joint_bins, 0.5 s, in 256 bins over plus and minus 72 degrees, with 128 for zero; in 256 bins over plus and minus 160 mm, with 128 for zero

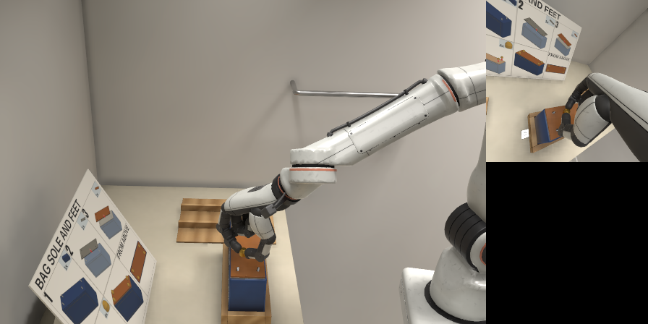R joints -19 -4 124 -57 49 65, 557 75 144, 1 0 -100, 86 -51 1, 3, tips 24 49 154, 26 82 156, 9 64 89, -14 61 80, -31 60 72. Torso joints 435. Base. Camera 431 1058 862, 12 -89 -45, -99 -16 4

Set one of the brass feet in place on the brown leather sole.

127 129 127 127 129 129 0 128 128 128 128 128 128 128 128 128 128 128 128 128 128 128 128 128 128 128
